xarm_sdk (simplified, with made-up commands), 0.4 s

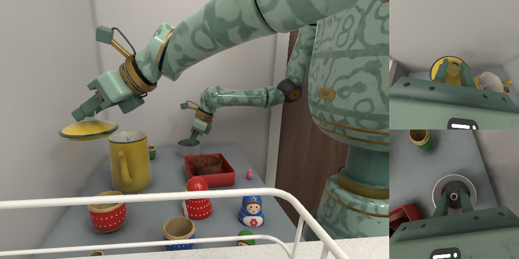R 459 -314 37, 43 -7 -90, -15 -99 0, 26. L 675 58 256, 83 -24 -51, -28 -96 0, 29. Base. Camera 492 508 345, -6 -96 -28, -100 7 -1
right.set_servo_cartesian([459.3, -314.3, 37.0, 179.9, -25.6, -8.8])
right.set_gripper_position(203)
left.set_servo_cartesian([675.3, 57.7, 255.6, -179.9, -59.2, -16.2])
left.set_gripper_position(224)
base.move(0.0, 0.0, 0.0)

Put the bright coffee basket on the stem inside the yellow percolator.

right.set_servo_cartesian([458.4, -314.6, 37.4, 179.9, -25.5, -9.1])
right.set_gripper_position(97)
left.set_servo_cartesian([675.2, 57.7, 255.9, -179.8, -59.3, -16.2])
left.set_gripper_position(172)
base.move(0.0, 0.1, 0.0)
